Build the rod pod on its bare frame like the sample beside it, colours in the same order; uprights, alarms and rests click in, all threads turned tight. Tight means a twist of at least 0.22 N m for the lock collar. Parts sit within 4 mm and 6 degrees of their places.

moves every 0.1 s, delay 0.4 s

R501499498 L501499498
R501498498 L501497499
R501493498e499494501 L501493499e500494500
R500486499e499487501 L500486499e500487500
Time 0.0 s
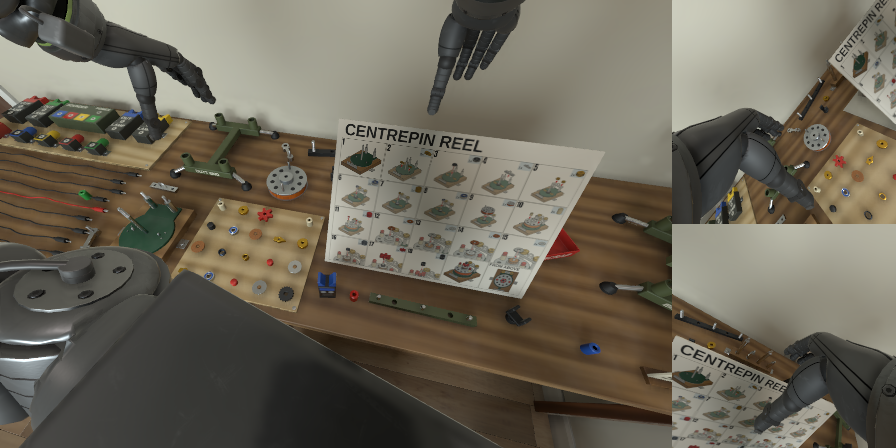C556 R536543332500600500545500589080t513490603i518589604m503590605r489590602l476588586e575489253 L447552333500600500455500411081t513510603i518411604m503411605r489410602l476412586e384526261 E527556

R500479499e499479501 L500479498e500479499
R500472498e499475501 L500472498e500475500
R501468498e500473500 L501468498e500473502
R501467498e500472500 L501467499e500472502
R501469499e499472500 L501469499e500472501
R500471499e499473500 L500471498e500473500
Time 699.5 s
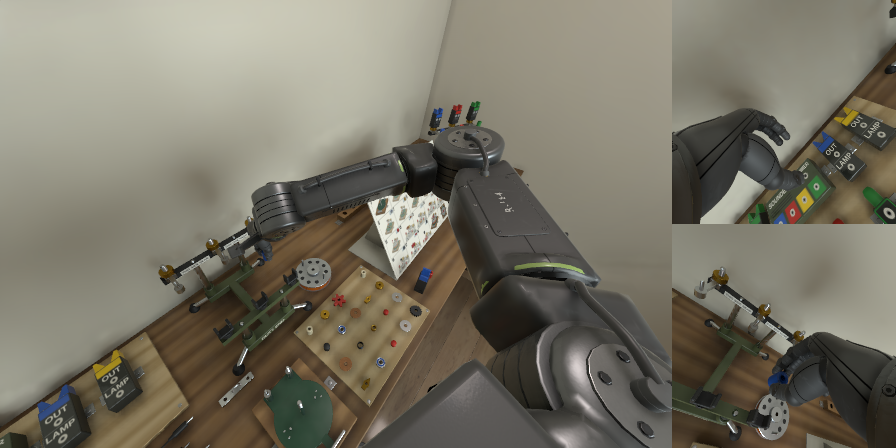C543 R460605338501600499438501579009t513526604i521547605m506549606r491536547l482535543e548548337 L364610261500600499563499423044t512489605i520433605m506432605r492466555l482467550e387557169 E470543

R441509482500493501500
R459512487
R479510494501498502500
R492507498
hold
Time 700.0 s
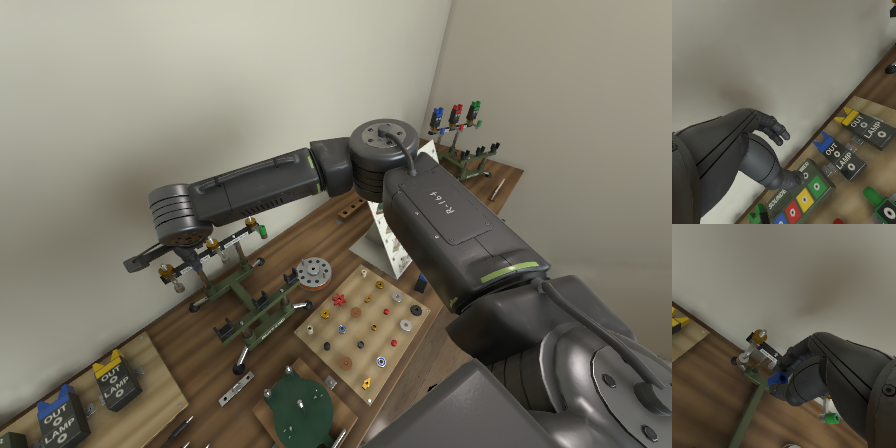C543 R427602329502600499429502570009t513526604i521547605m506549606r491536547l482535543e517546331 L364609261500600499563499423044t512489605i520433605m506432605r492466555l482467550e388557169 E470543

hold
hold
hold
R502499500
hold
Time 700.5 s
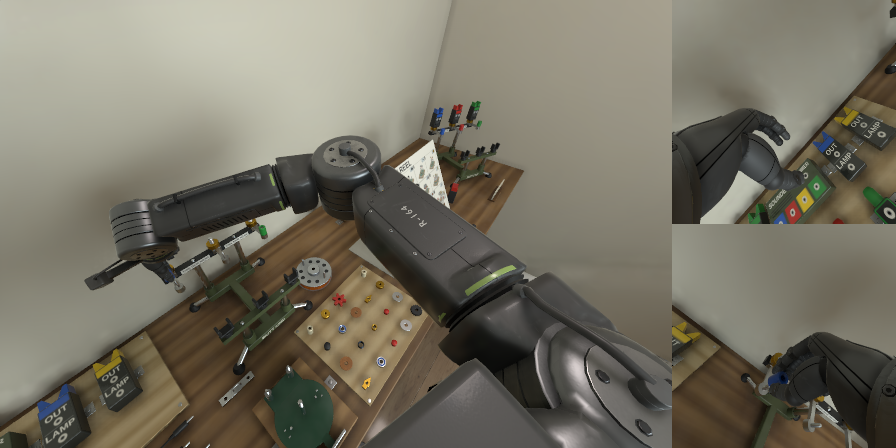C543 R416606325501600499426501568009t513526604i521547605m506549606r491536547l482535543e507550327 L365609262500600499563499423044t512489605i520433605m506432605r492466555l482467550e388557169 E470543

R503500500
R503502500
R504504500
R504505500499500500500
R503505500
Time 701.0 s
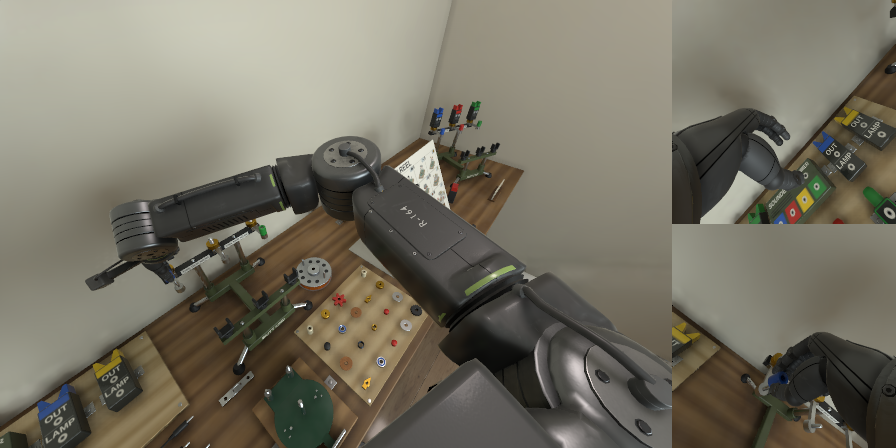C543 R416606325501600499426501568009t513526604i521547605m506549606r491536547l482535543e507550327 L364609262500600499563499423044t512489605i520433605m506432605r492466555l482467550e388557169 E470543

R502506500
R502506500
R502506500
R502506499
R502506499
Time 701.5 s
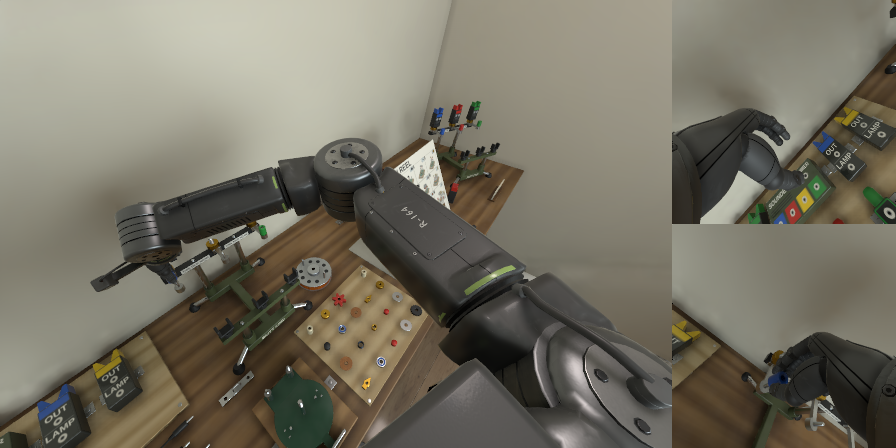C543 R416607326501600499426501567009t513526604i521547605m506549606r491536547l482535543e507551327 L364609262500600499563499423044t512489605i520433605m506432605r492466555l482467550e388557169 E470543

R502506499
R501506500
R501507500
R501506500
R502504499
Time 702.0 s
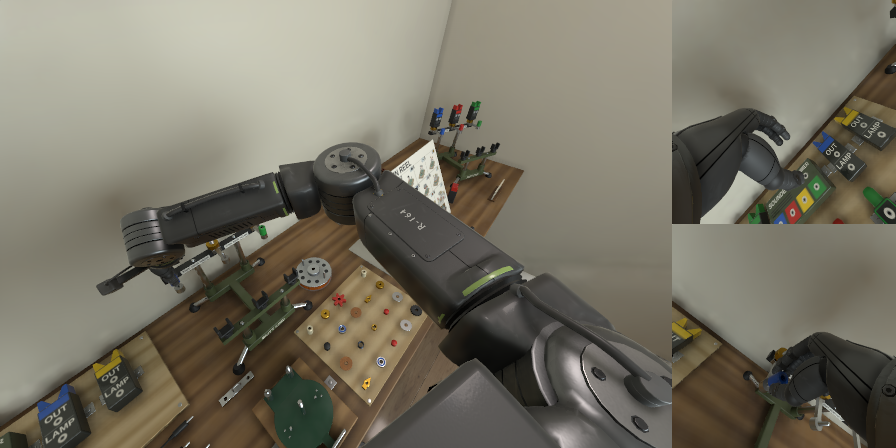C543 R416610326501600498426502568009t513526604i521547605m506549606r491536547l482535543e507553327 L364609262500600499563499423044t512489605i520433605m506432605r492466555l482467550e388557169 E470543

hold
R502500499
hold
hold
hold
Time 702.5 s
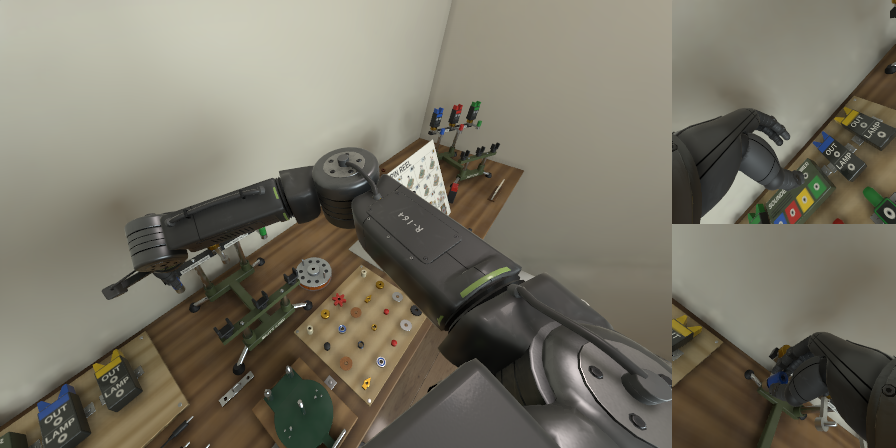C543 R416613326501600498426502568009t513526604i521547605m506549606r491536547l482535543e507554327 L364609262500600499563499423044t512489605i520433605m506432605r492466555l482467550e388557169 E470543

hold
R503498500
hold
hold
hold
hold
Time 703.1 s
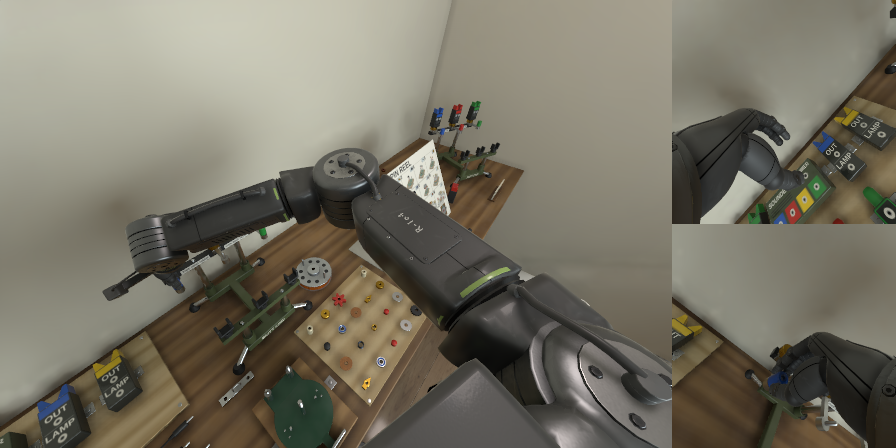C543 R416613326501600498426502567009t513526604i521547605m506549606r491536547l482535543e507554327 L364609262500600499563499423044t512489605i520433605m506432605r492466555l482467550e388557169 E470543

R502499499500499500500t501508498i499496499m500497499
Rt500501500i500499500m500499500
Rt500499500i500501500m500501500
Rt500498500i500501500m500501500
R501500500t500498500i500502500m500502500
R501499500t500498500i500503500m500503500
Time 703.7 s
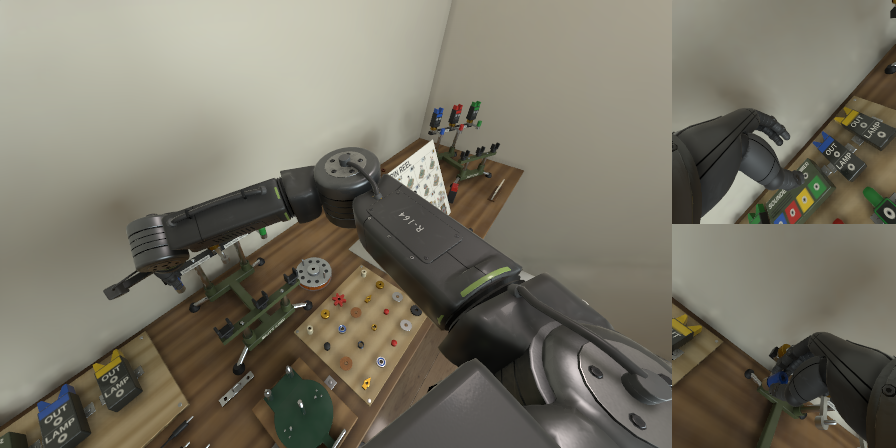C543 R417613326501600498426502567010t513526604i521547606m506549606r491536547l482535543e507554327 L364609262500600499563499423044t512489605i520433605m506432605r492466555l482467550e388557169 E470543

R501494500t500493500i499511499m500510499r500499502l500499502
R502488500m500510499r500499503l500499503
R502481500t500497500
R502479500m499502500r500499505l501498503e498487499
R501483499
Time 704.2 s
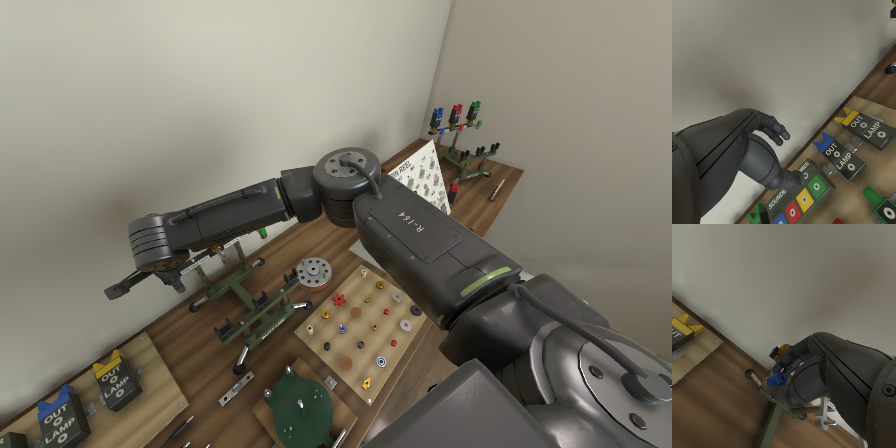C543 R417613326501600498426502567015t513523605i521550606m506552606r491536547l482535543e507554327 L364609262500600499563499423044t512489605i520433605m506432605r492466555l482467550e388557169 E470543

Rr500499504l501499502
Rr500500502
Rl500500501
R502499500r500500501
Rl500500501
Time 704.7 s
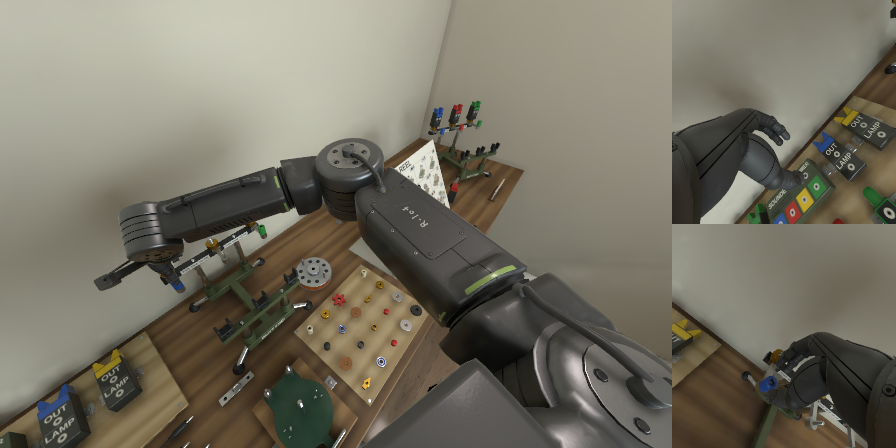C543 R417607326501600498426502567030t513518605i520560605m505561605r491534553l482532548e508550327 L364609262500600499563499423044t512489605i520433605m506432605r492466555l482467550e388557169 E470543

R511498501t500495500i500506500m500506500
R527496503l500501501
R548494506501499500500
R568492509500497500500t500498500e563491523
R581492511500496500500e574489521
R587492512500496500500
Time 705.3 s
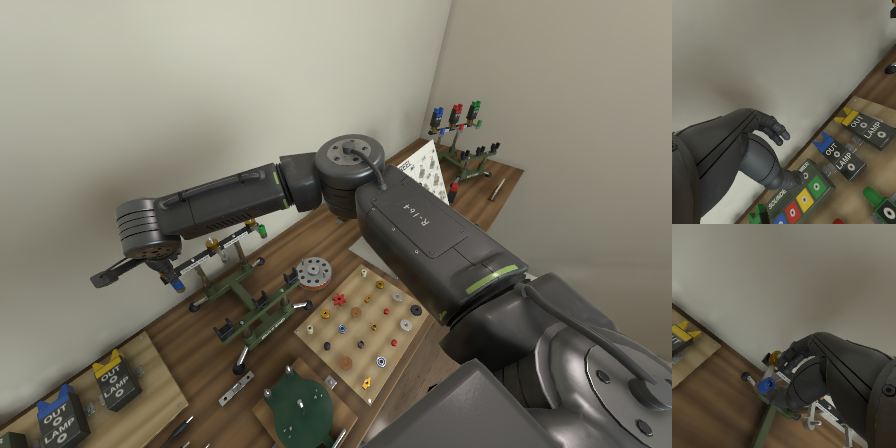C543 R417606326501600498426502567032t513517605i520562605m505562605r492534555l482532549e508550328 L364609262500600499563499423044t512489605i520433605m506432605r492466555l482467550e388557169 E470543

R588493512500495500500
R588494511500495499500
R589496511500494499500
R589498511500493499500e595502481
R589501512499492499500
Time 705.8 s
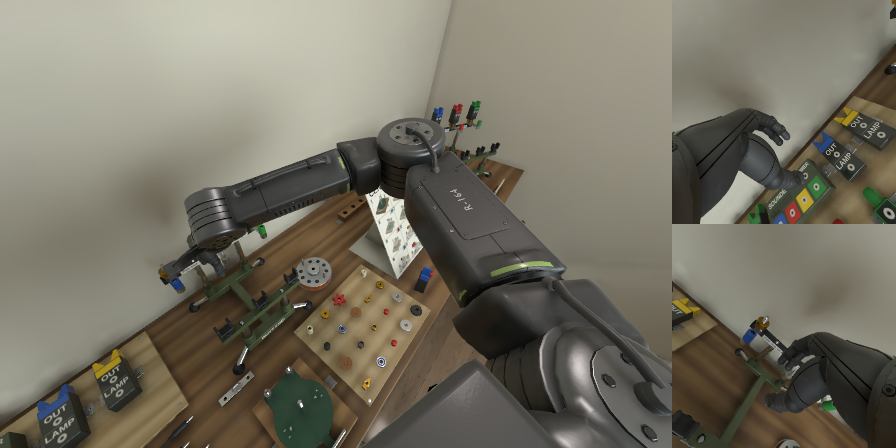C543 R442603330500600499423500564041t512513605i520566605m505566605r492534556l482533550e533546336 L364609261500600499563499422044t512489605i520433605m506432605r492466555l482467550e388557169 E470543

R588505512499490499500
R587511513499489499500
R586519514500488500500
R584526515500490500500
R582530516500492500500
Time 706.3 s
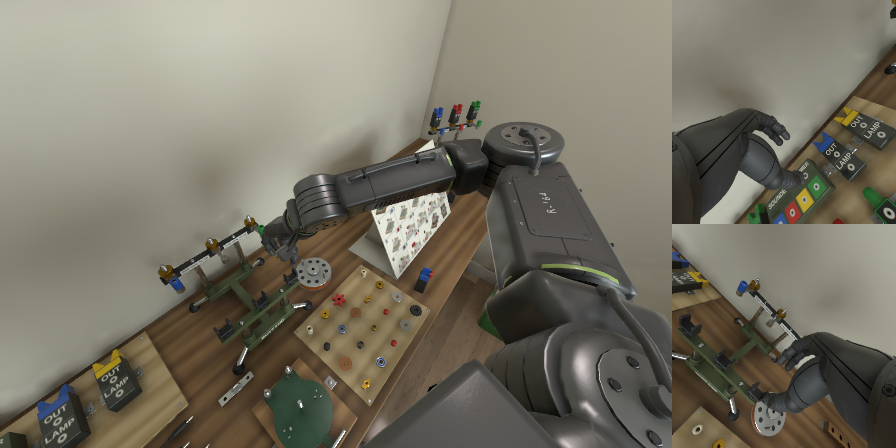C543 R478602335500600500418500557041t512513605i520566605m505567605r492534556l482533550e572547332 L364609261501600499563499422044t512489605i520433605m506432605r492466555l482467550e387557169 E470543

R580532517
R579534518e534512447
R578536519501501499500e527511453
R577538519501503499500
R576539519501504499500
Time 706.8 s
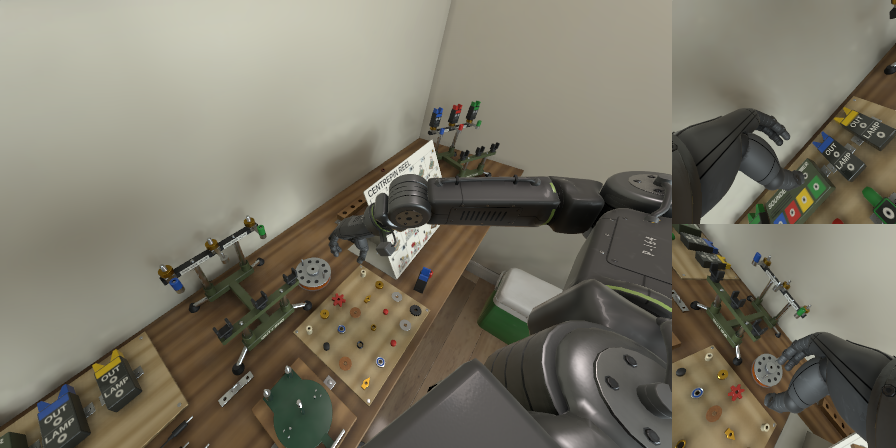C543 R512610341500600499410500545041t512513605i520566605m505567605r492534556l482533550e604555310 L364609262500600499563499422044t512489605i520433605m506432605r492466555l482467550e387557169 E470543

R576540519501505499500
R569539517501505499500e506506483
R556538514501504499500
R538530509
R521518505
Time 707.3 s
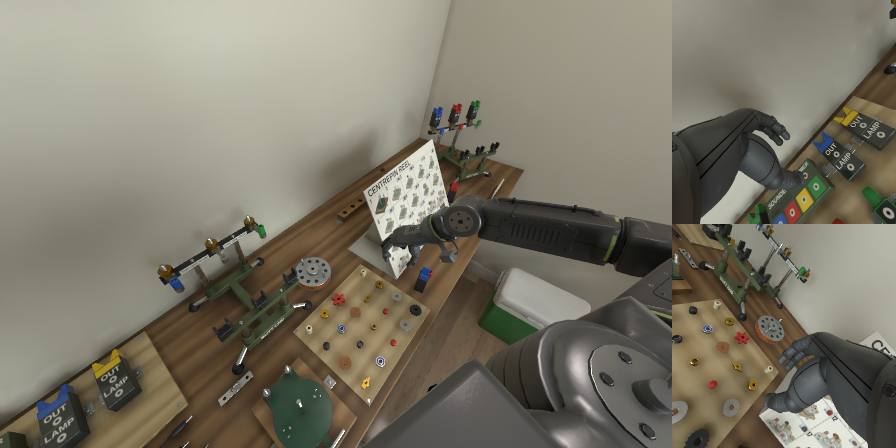C543 R543624349500600499411500545041t512513605i520566605m505567605r492534556l482533550e615559291 L364609262500600499563499423044t512489605i520433605m506432605r492466555l482467550e387557169 E470543

hold
hold
hold
hold
hold
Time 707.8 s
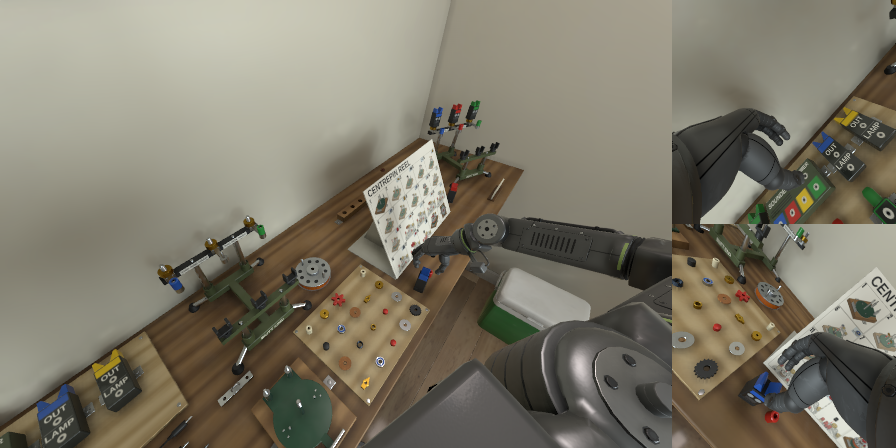C543 R564639355500600500413500550041t512513605i520566605m505567605r492534556l482533550e616561287 L364609262500600499563499423044t512489605i520433605m506432605r492466555l482467550e387557169 E470543

hold
R499500499
hold
R499500498
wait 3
R499514500500500501500e496497511
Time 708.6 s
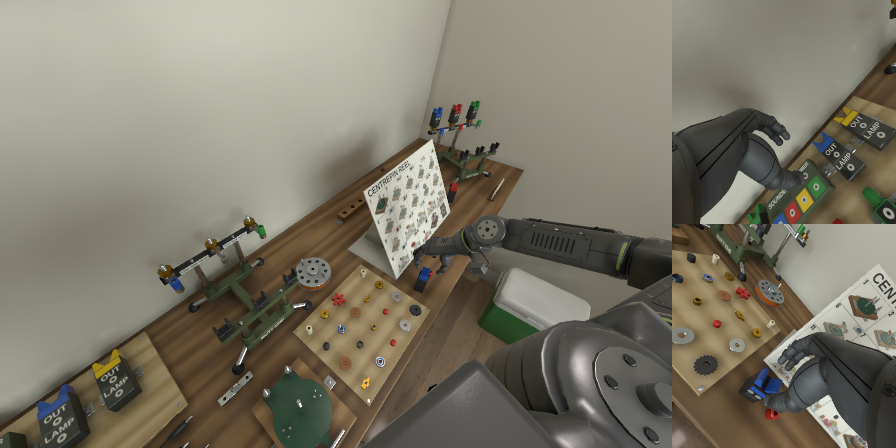C543 R565639355500600500413500550041t512513605i520566605m505567605r492534556l482533550e616561288 L364609262500600499563499423044t512489605i520433605m506432605r492466555l482467550e387557169 E470543

R498528501e491495522
R498536501e488495528
R500532501e489497524
R501521500
R501510499
hold
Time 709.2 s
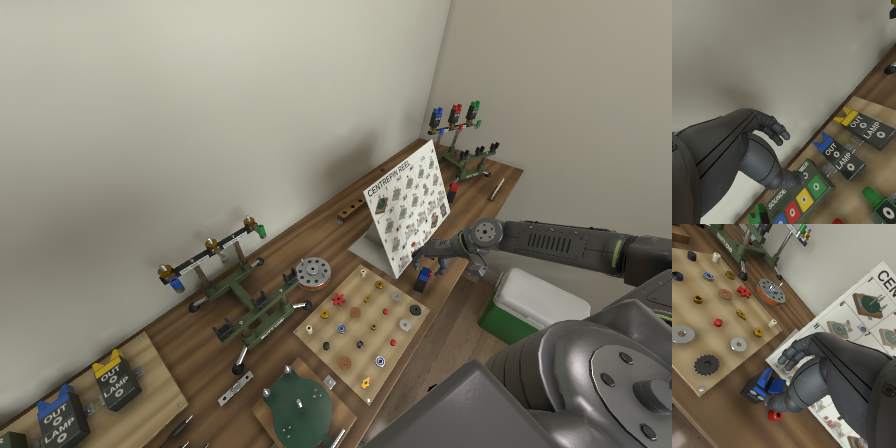C543 R564643355500600500413500550041t512513605i520566605m505567605r492534556l482533550e615560291 L364609262500600499563499423044t512489605i520433605m506432605r492466555l482467550e387557170 E470543

hold
hold
hold
Rt500506500i500495500m500495500
hold
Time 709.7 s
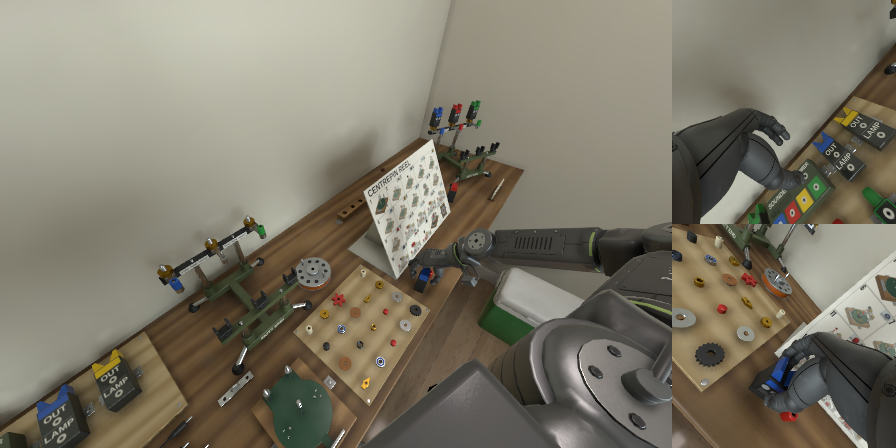C543 R564651355500600500413500550041t512513605i520566605m505567605r492534556l482533550e612559297 L364609262500600499563499423044t512489605i520433605m506432605r492466555l482467550e387557169 E470543

Ri500495500m500495500
Rt500505500i500496500m500495500
Rt500505500i500496500m500495500
Rt500505500i500496500m500495500
Rt500500499i500496500m501500500
